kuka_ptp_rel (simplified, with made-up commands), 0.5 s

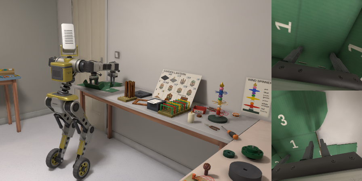R joints 86 21 -91 60 -89 83 -135, 570 -128 54, 1 7 -100, -10 -99 -7, 23. L joints 79 20 -90 85 80 -85 -28, 467 51 15, 0 -1 -100, -100 6 0, 94. Torso joints 352. Base. Camera -1573 -1527 620, 86 44 -25, 46 -89 4

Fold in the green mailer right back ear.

R: PTP_REL {A1 0.13, A2 0.05, A3 -0.16, A4 0.44, A5 -0.28, A6 0.03, A7 0.42}
R: GRIP(15.3)
